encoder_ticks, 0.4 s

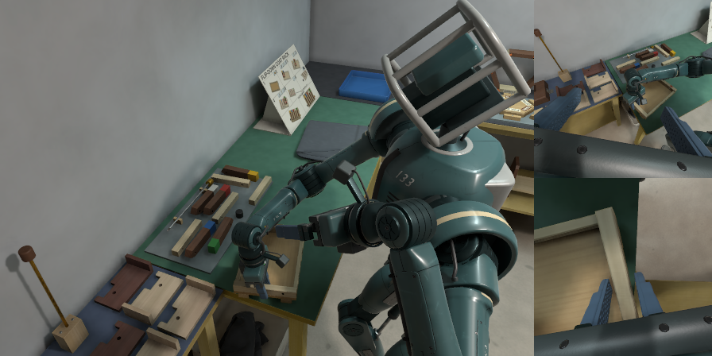R joints 50 6 -64 76 -123 101 -112, 427 8 40, -19 3 -98, 14 99 0, 33. L joints 54 71 3 136 -69 84 4, 326 210 484, 56 -61 -57, -81 -55 -21, 110. Torso joints 422. Base. Camera 371 742 989, 4 -80 -60, -100 -2 -3
2619,2117,1318,2910,644,3192,769,33,2665,2861,2086,3594,1265,3004,2088,110,422,0,0,2048

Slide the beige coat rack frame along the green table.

2624,2121,1322,2923,650,3203,776,40,2664,2861,2086,3595,1264,3004,2088,110,422,0,0,2048
